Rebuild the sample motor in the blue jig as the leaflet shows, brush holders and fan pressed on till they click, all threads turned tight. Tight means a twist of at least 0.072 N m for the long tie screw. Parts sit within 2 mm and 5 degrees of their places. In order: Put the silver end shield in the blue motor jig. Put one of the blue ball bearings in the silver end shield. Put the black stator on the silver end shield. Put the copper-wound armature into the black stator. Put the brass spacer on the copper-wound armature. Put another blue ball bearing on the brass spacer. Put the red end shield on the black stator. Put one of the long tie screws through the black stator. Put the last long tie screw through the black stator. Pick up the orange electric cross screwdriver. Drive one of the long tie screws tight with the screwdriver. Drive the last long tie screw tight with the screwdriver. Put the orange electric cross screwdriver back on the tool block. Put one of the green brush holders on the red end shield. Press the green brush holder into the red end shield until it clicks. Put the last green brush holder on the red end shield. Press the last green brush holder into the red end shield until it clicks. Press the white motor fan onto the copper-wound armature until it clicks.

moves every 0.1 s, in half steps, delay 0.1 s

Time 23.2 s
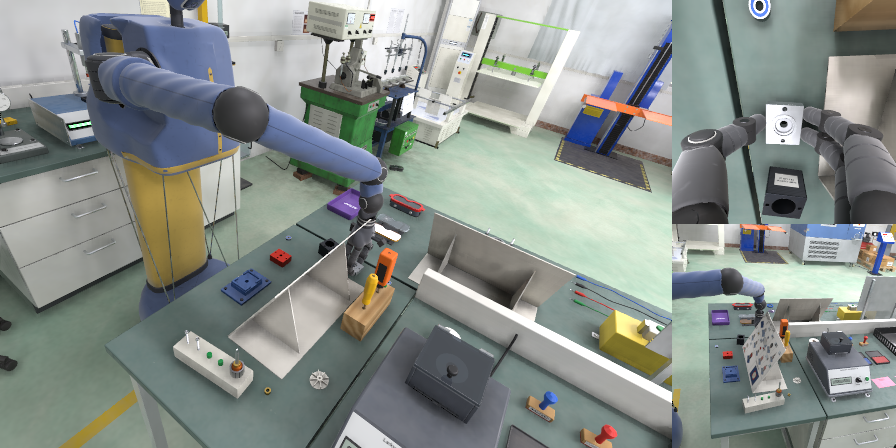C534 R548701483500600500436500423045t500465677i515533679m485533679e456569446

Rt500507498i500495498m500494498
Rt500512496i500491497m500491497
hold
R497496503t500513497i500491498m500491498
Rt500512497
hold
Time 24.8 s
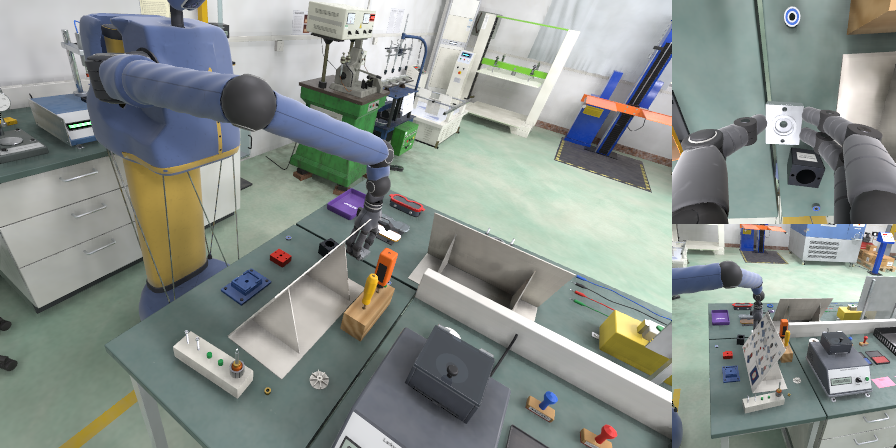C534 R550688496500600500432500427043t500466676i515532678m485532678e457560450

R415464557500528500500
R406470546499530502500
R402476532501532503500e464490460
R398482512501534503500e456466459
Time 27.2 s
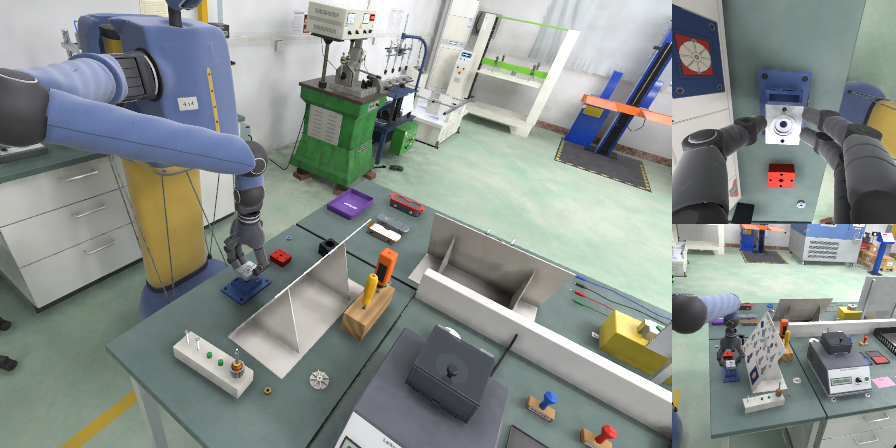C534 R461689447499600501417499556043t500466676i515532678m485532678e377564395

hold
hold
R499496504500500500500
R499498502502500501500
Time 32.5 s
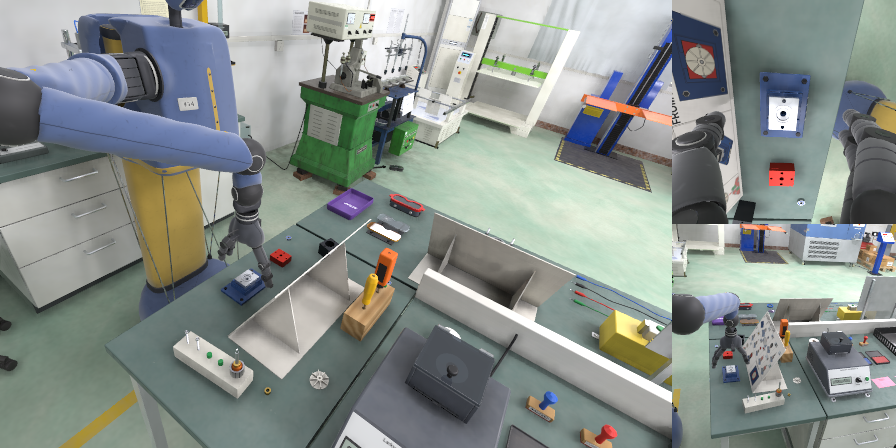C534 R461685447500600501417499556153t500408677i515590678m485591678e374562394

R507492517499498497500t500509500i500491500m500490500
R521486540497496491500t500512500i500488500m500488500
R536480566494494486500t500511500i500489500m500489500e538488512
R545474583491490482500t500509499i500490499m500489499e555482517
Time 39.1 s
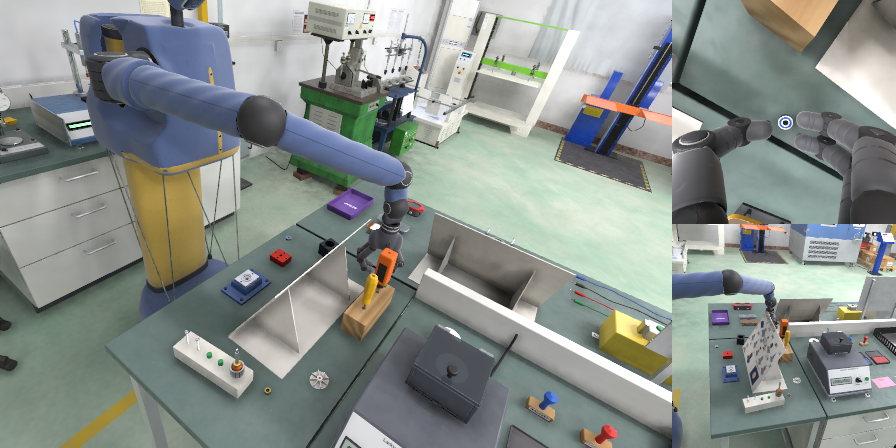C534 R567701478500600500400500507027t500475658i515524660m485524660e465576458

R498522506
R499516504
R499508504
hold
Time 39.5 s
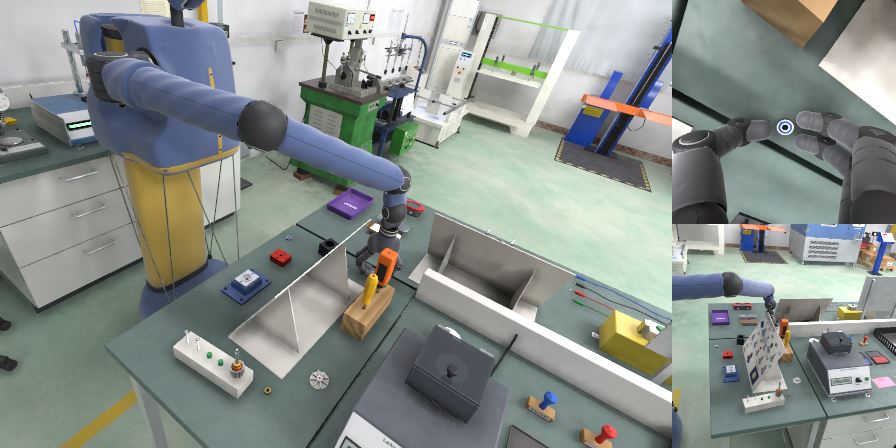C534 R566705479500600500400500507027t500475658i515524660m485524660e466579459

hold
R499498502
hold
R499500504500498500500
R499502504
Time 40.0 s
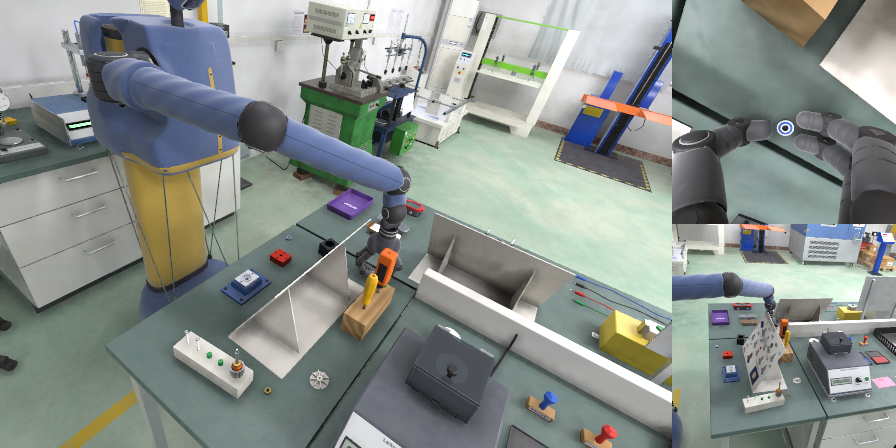C534 R566705479500600500400500506027t500475658i515524660m485524660e466579459

R499506504
R499508502
R499508504
R499496502
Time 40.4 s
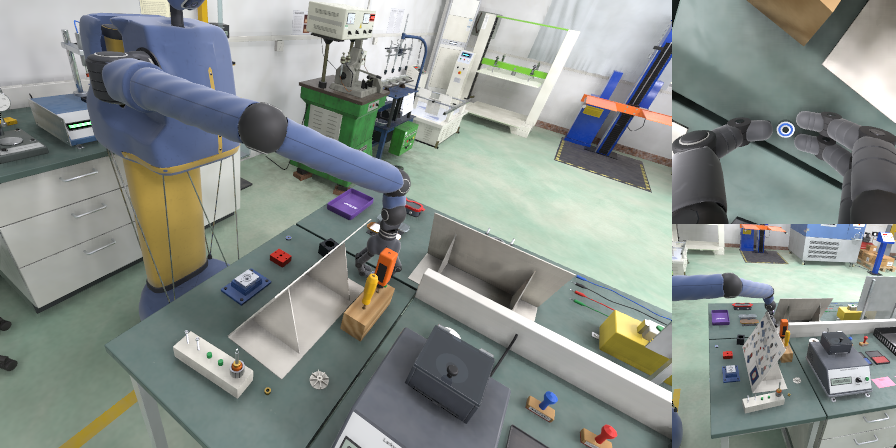C534 R567706479500600500400500506026t500475658i515523660m485524660e466580459

R499496504t500500501
hold
hold
hold
hold
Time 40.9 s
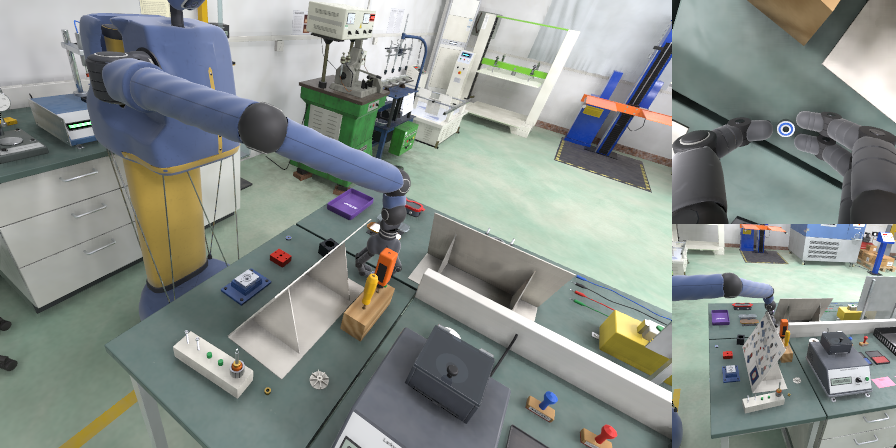C534 R567706479500600500400500506027t500475659i515524660m485524660e466580459

R497496503t500502500i500498500m500498500
R497494503t500505500i500495500m500495500
R499492502
R499494502t500504500i500495500m500495500
Rt500503500i500495500m500495500
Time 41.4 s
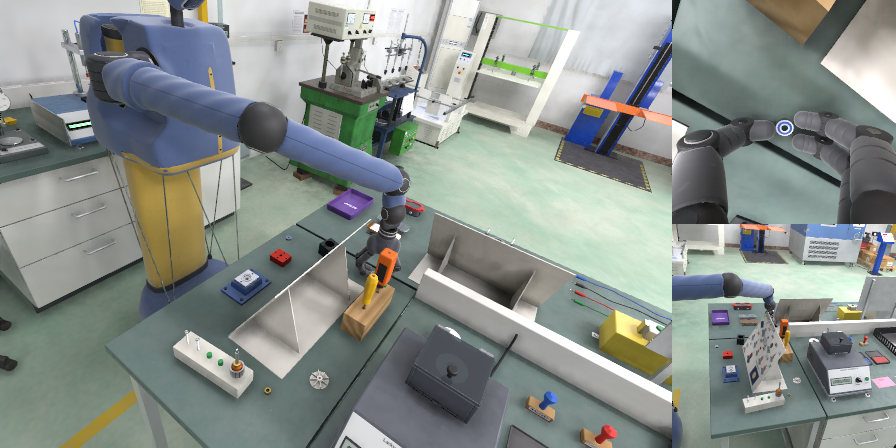C534 R566705479500600500400500506018t500479659i515519660m485520660e466579459

Rt500503500i500495500m500495500
Rt500503500i500495500m500495500
Rt500504500i500495500m500495500
Rt500499500i500501500m500495500
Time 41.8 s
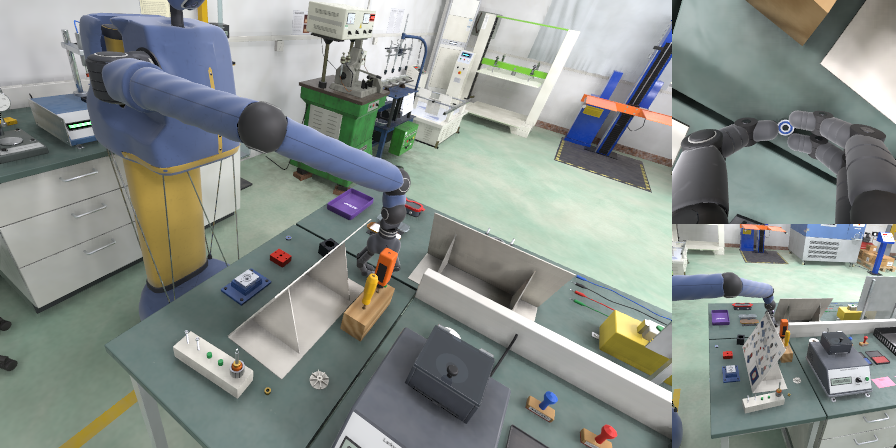C534 R566705479500600500400500506010t500482659i515514660m485515660e466579459

Ri500500499m500494499
R499496502m500494499
R498482506499500497500t500501499m500497499
R491462514499500496500t500504498i500498499m500499499
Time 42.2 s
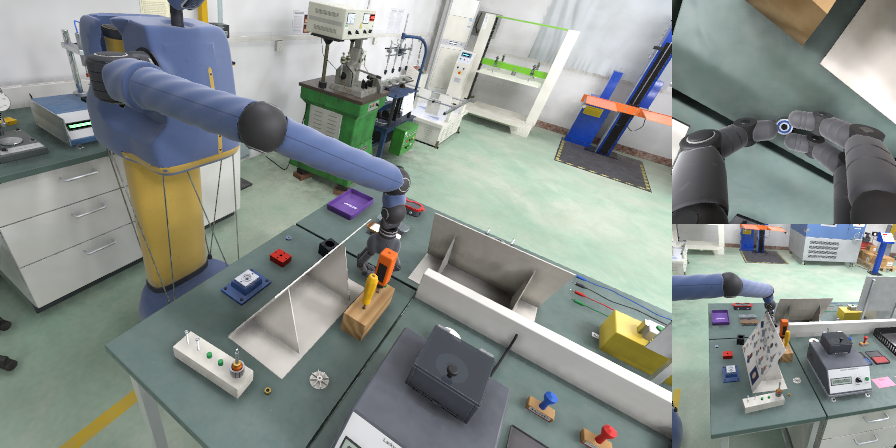C534 R566705479500600500400500506010t500481659i515515660m485511661e466579459

R478446535498500487500
R465440558498500480500m500501499
R453440577497500476500t500503499
R445442583498500474500
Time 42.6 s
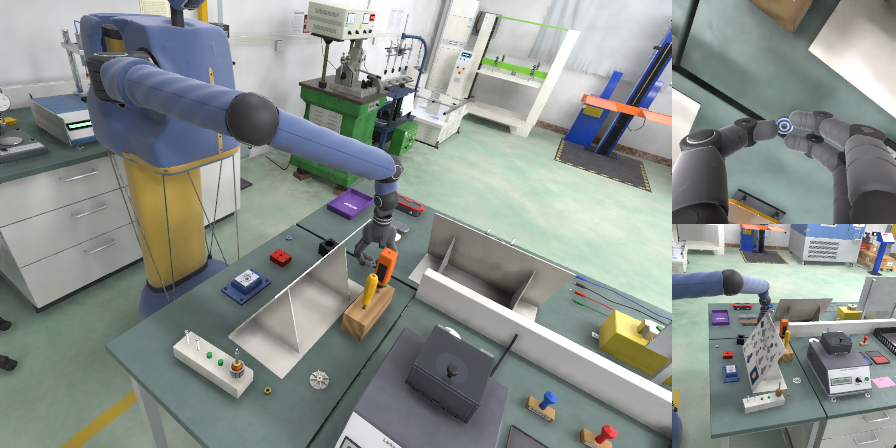C534 R563696485509600499401509506009t500482659i515515660m485511660e459571450

R433452582498500474500i500497499m500499500
R420460575500500473500e452476447
R406470567500500473500
R399474554500500475500
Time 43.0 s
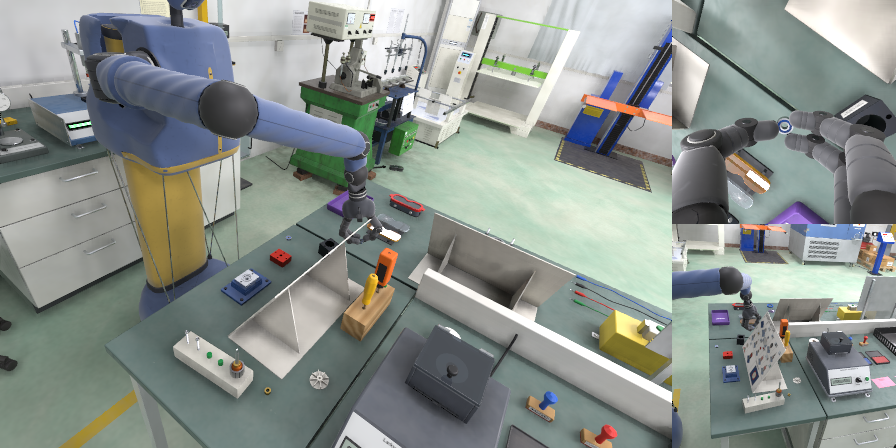C534 R547685503531595496405531506009t500482659i515515660m485512660e446563436

R392482537499500477500
R389486520498500480500e447494450
R387488498e445486454
R391490480497500501500
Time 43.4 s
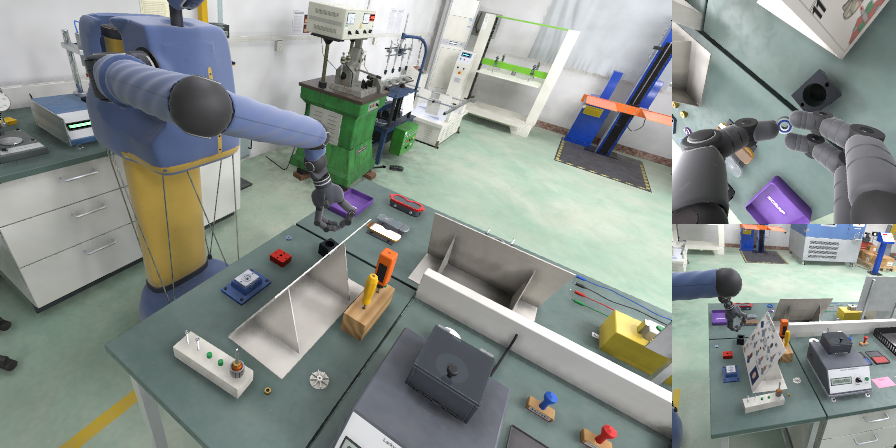C534 R524681510547588495412547505009t500482659i515515661m485512660e436560426

R394494465496500505500
R394496456496502507500
R400498446494502506500e433488454
R408498440496502507500e423488451
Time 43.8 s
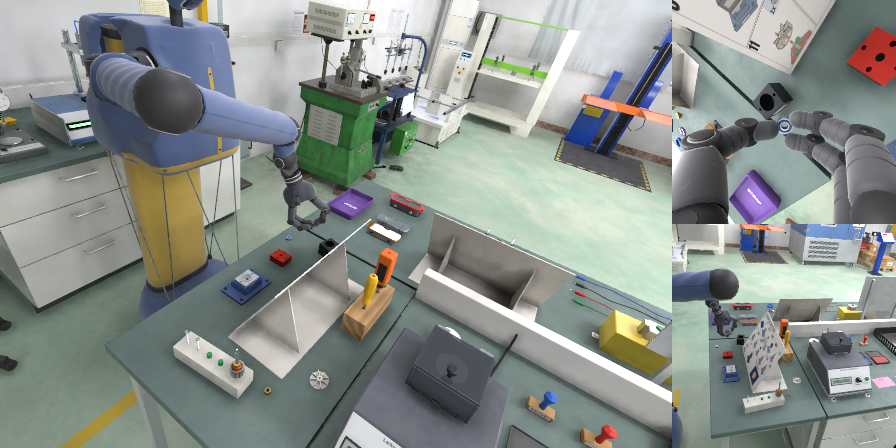C534 R502680502545589493411545505009t500482659i515515661m485512660e423557417

R415500429500500515500e408490446
R423500419502500521500
R431502411504500526500
R439502406506500529500e397498453
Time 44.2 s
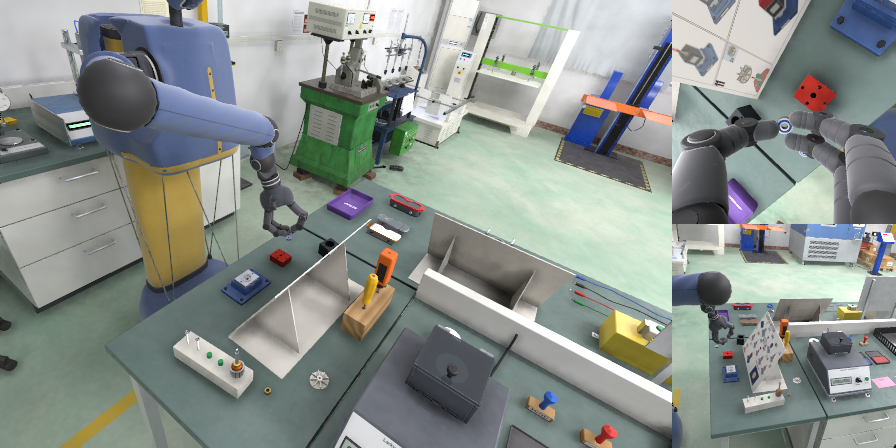C534 R486680488538592492408539505009t500482659i515515660m485512660e408556408

R445502401506500529500i500496498e403494461
R447504402506500529500e413498469
R445506401506500527500e422502475
R446508404505500525500
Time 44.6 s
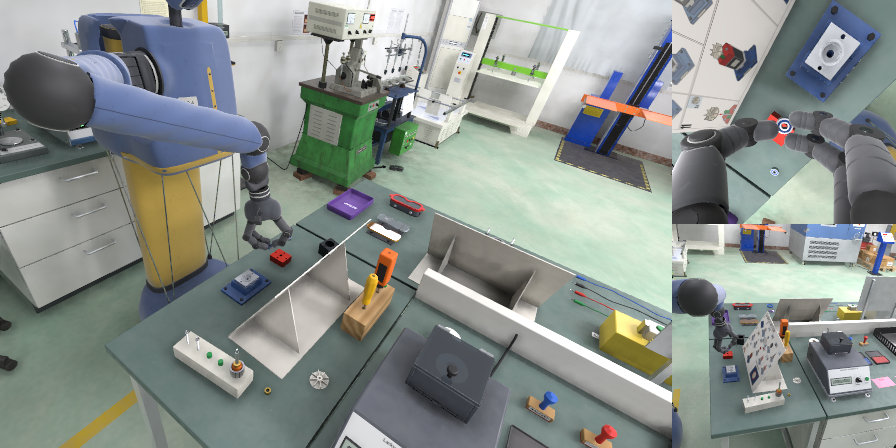C534 R473682468520598496402520506009t500482659i515515660m485512660e388555400

R452520412505500525500
R460536427503500524500
R476546457502500515500
R492544487500500506500e511524499
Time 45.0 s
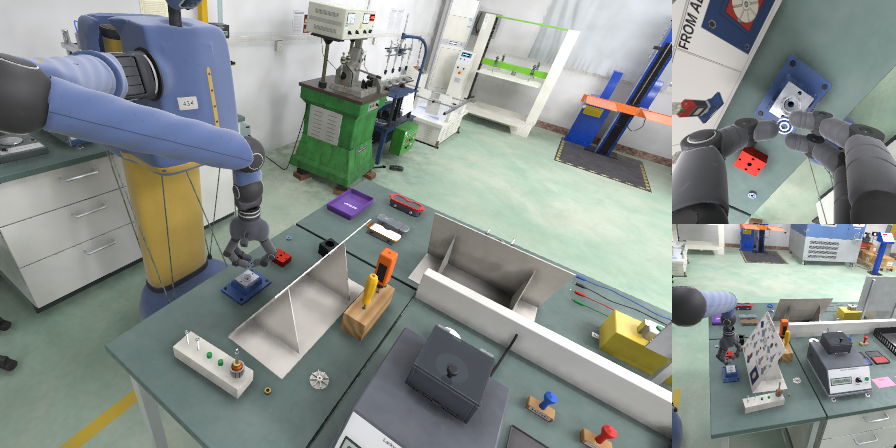C534 R463686449503600501400503506009t500482659i515515660m485512660e377557396

R497528501
Ri500497498
Rm500499500
hold
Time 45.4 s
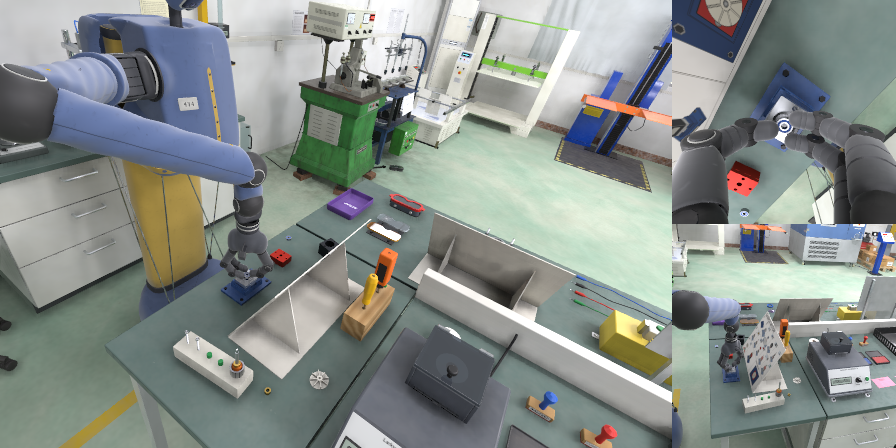C534 R461693447500600501400500506009t500482659i515515660m485512660e378560396

hold
R501502503498500499500
R501504504
R499508504
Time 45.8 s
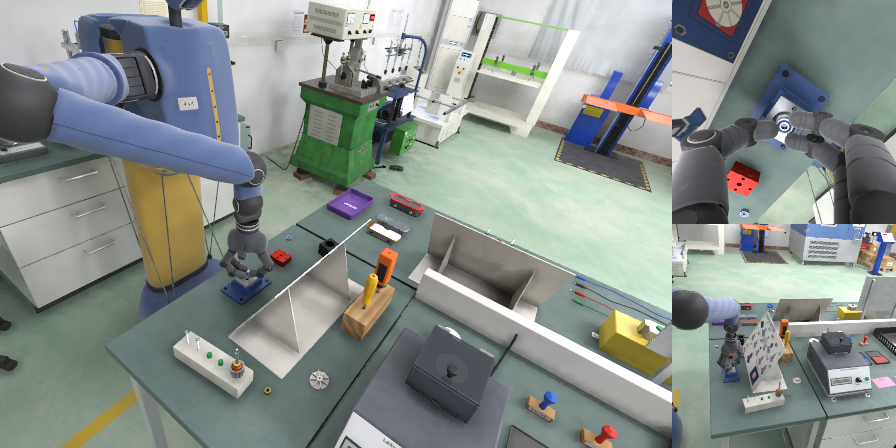C534 R462694447500600500400500506009t500482659i515515660m485512661e379561396

R499510504
hold
R499500502
hold
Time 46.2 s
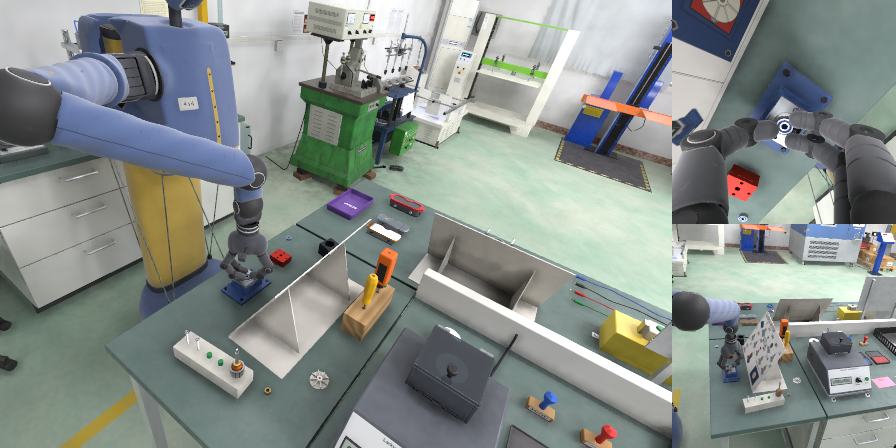C534 R461695447500600500400500506009t500482659i515515660m485512661e379562396

hold
Rt500501500i500499500
R499498502t500499500i500500501m500499500
Rt500498500i500502500m500502500
Rt500497500i500503500m500503500
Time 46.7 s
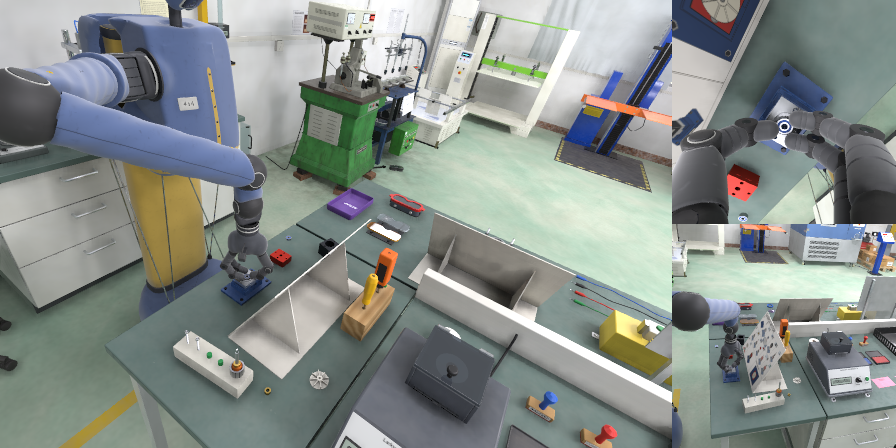C534 R461695447501600500400501506009t500482659i515515660m485512661e379562396

Rt500496500i500505500m500505500
Rt500495500i500505500m500509500
Rt500495500i500505500m500509500
hold
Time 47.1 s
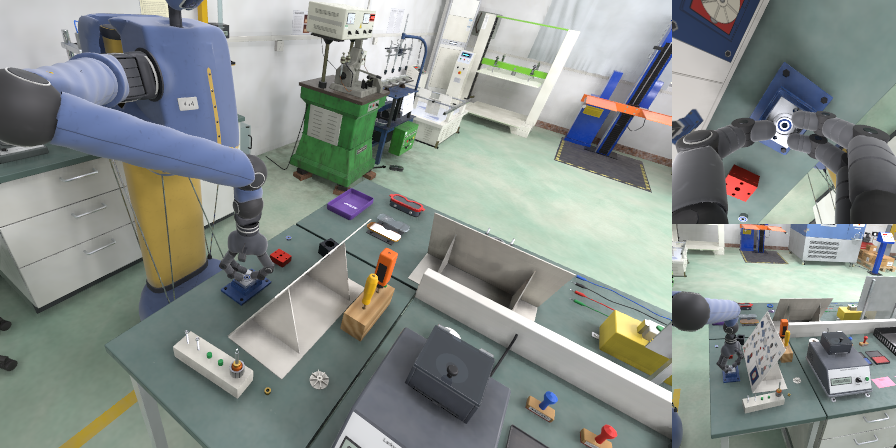C534 R461695447500600500400500506019t500477658i515519660m485518660e379562396

Ri500501500
Rt500502500
Rm500499500
Rm500498500
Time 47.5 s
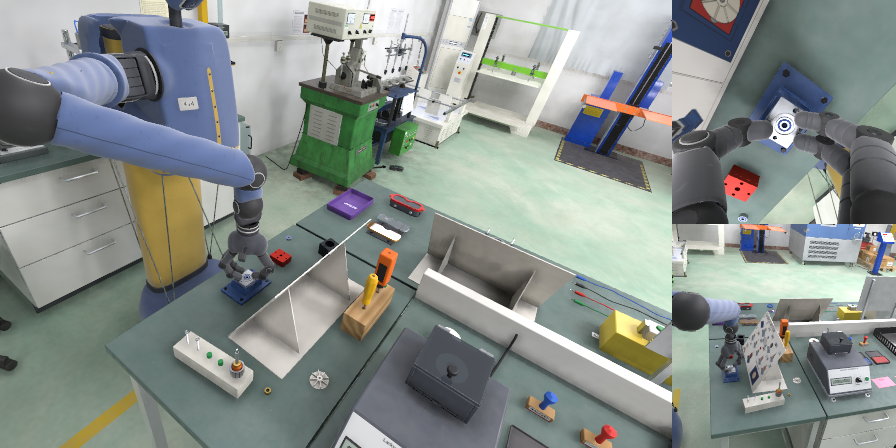C534 R461695447500600500400500506022t500477658i515521660m485522660e379562396

hold
Rt500501500
R499486504
R499466504
R499448502
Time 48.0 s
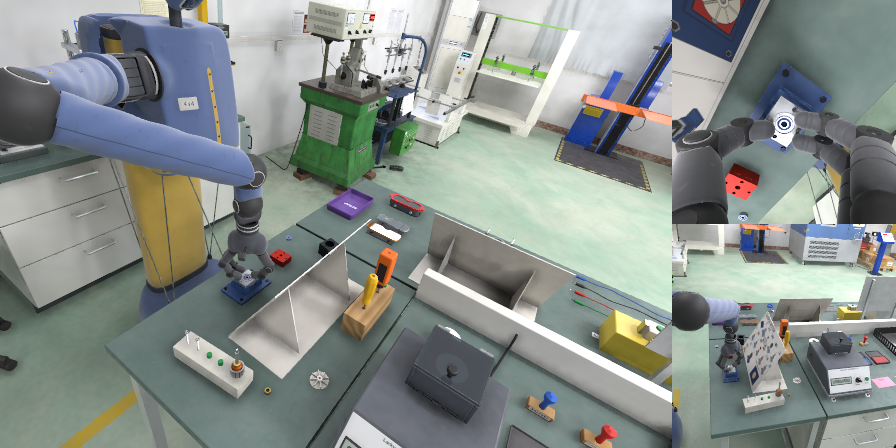C534 R461692447500600500400500506021t500478658i515521660m485521660e378560396

R499444502i500499500
R499456504
hold
R501494503
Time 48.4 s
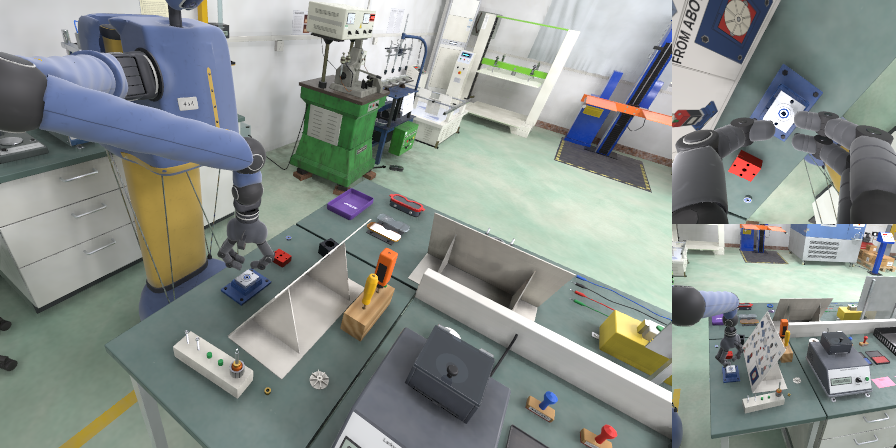C534 R461684447501600500400501506020t500478658i515520660m485521660e376556396

hold
hold
Rt500497503i500503503m500502503
Rt500486512i500517513m500517513
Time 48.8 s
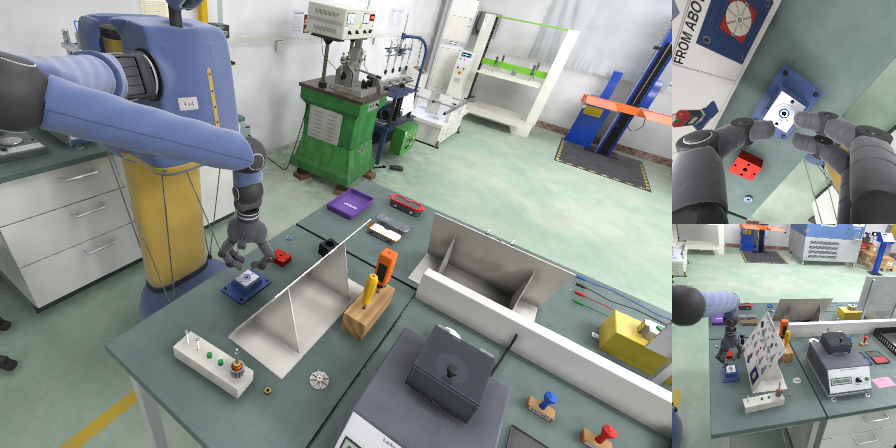C534 R461684447500600500400500506021t500478659i515521661m485521661e376556396

Rt500461520i500543520m500542520
Rt500444516i500557515m500557515
Rt500447505i500550504m500550504
Rt500470499i500529498
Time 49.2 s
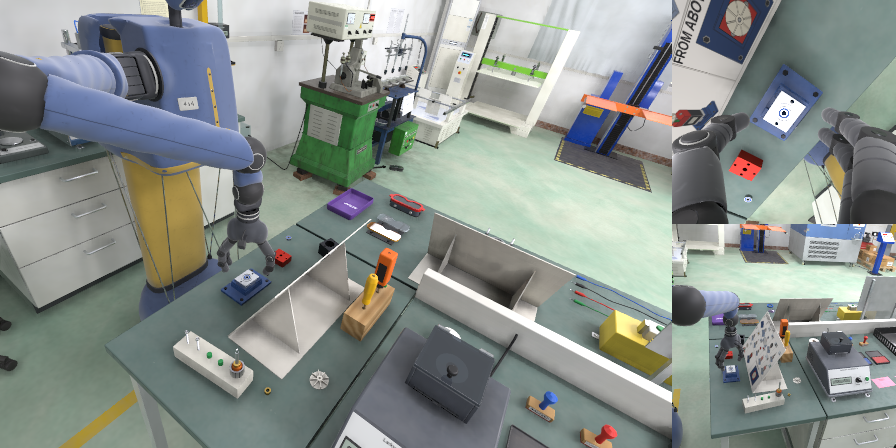C534 R461684447500600500400500506132t500423680i515577681m485577681e376556396

Rt500485497i500513498m500513497
Ri500505499
hold
R508496513498496499500t500508500i500491500m500492500e515494505
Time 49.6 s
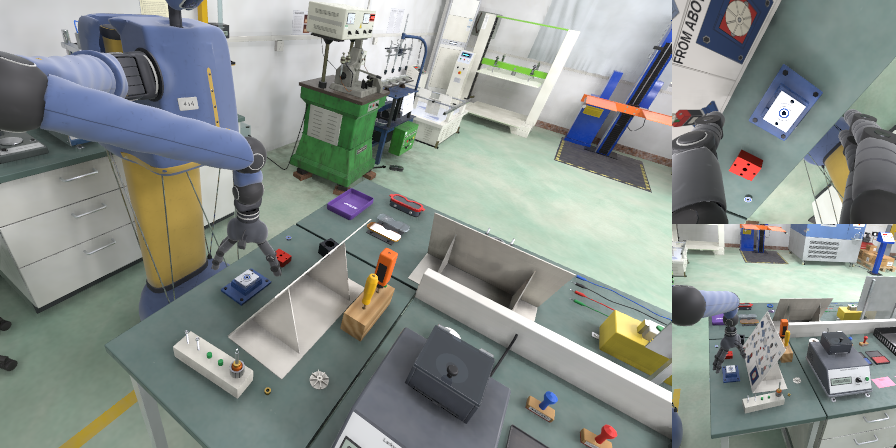C534 R461684447500600500400500506153t500408677i515590678m485590678e376556396

R525496529495490496500t500512500i500488500m500488500e536492511
R545496550490484493500t500511499i500489499m500489499e563492520
R560498569487476489500t500509499i500490499m500490499e585494529
R573496582485472489500t500507500i500489500m500489500e603490539
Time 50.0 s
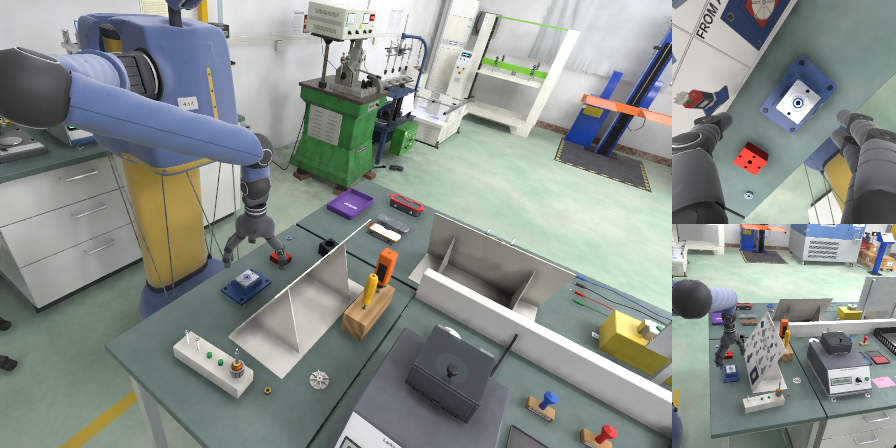C534 R470684456505600494400505494132t500422677i515576678m485576678e389553401

R577496587485470489500t500506500i500488500m500488500e614490550
R579496590483468488500t500506500i500488500m500488500e617488560
R579496590480468490500t500507500i500488500m500488500
R579496590480468490500t500508500i500488500m500488500
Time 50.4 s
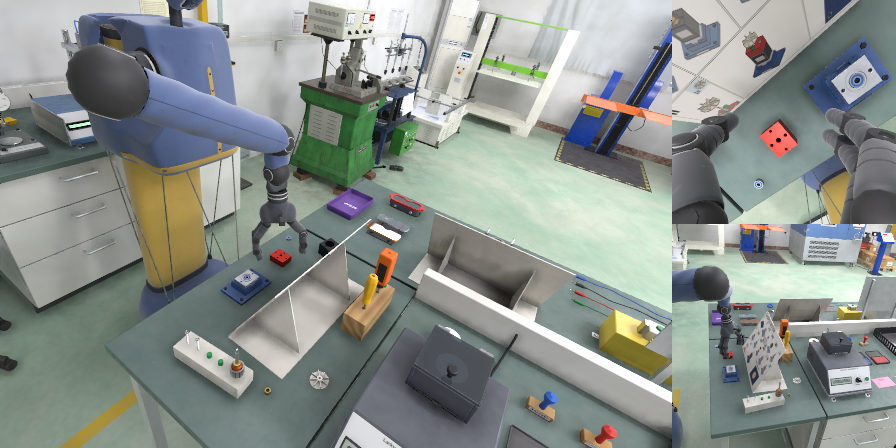C534 R485684472514598485404509474112t500429677i515563678m485563678e408551410

R581496590480468492500t500508500i500488500m500488500
R581496588480468492500t500509500i500488500m500488500e613490594
R581496588478470491500t500509500i500495500m500495500e610488604
R579496588477470493500t500510500i500495500m500495500e603490608
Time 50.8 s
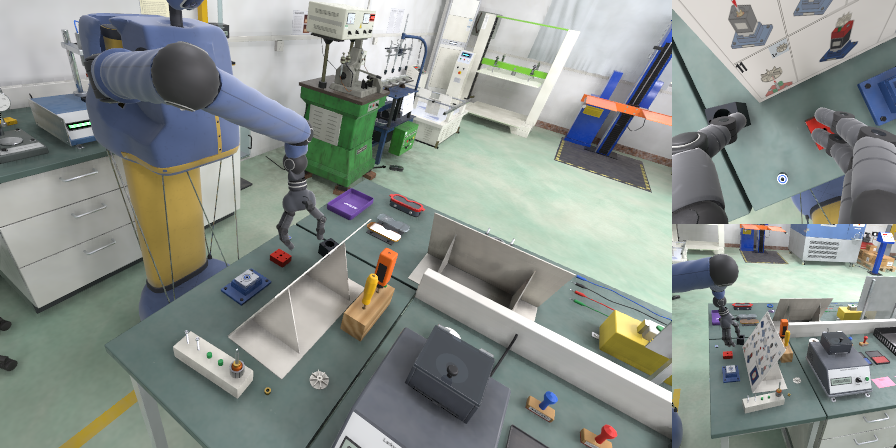C534 R505683492525593474414508449085t500441677i515548678m485548678e440547434

R579496590477470495500t500510500i500496500m500496500
R573496582478474495500t500509500
R560498569481478494500t500501500e568476609
R540498546487484496500t500502500i500496500m500496500e545462592
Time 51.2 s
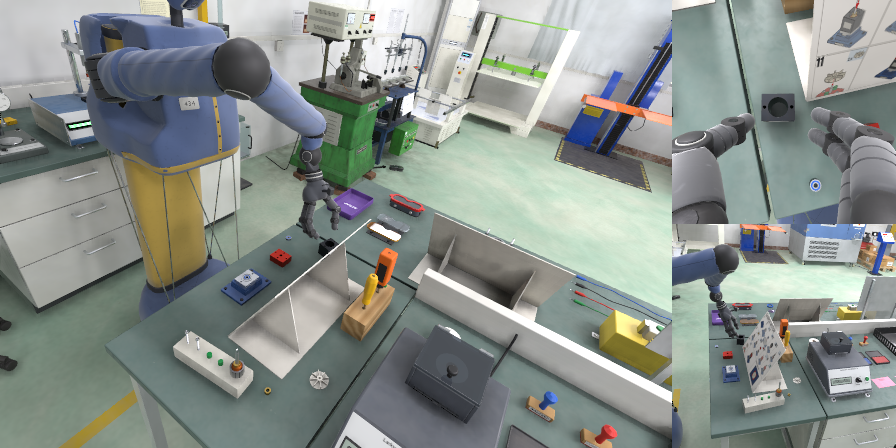C534 R519683507532589466425502434072t500450677i515545678m485545678e455547452

R516496522i500499500m500499500e519474548
R503496505t500505500i500498500m500498500
Rt500503500i500501500m500501500
Rt500503500
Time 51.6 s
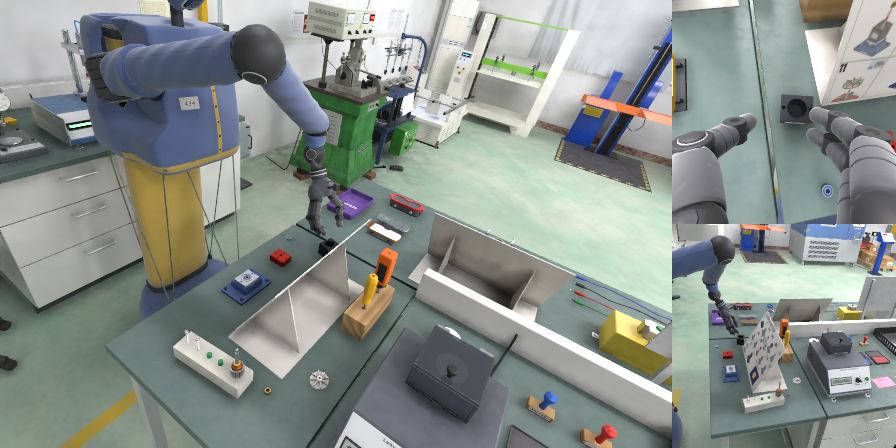C534 R522683511535587464428500430068t500453677i515543678m485543678e461541465

hold
R499498502i500501500
R502500486
R504506468500502500500
